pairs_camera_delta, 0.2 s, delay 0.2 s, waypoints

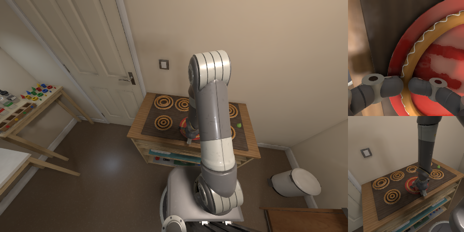R 134 162 938, 6 44 89, 29 -87 41, 6, tips 0 -16 157, 30 97 175, 0 13 160, -30 102 173. Base. Camera 872, 0 -61 -79

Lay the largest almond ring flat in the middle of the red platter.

position x=-1 y=-5 z=-7 rotation rx=-0.3 ry=+0.1 rz=+0.0 grip=-6 thumb thumb_x=+0 thumb_y=+8 thumb_z=-4 index index_x=+0 index_y=-1 index_z=+1 middle middle_x=+0 middle_y=-13 middle_z=-8 ring ring_x=+0 ring_y=-6 ring_z=+3 | base forward=+0 left=+0 turn_left=+0.0
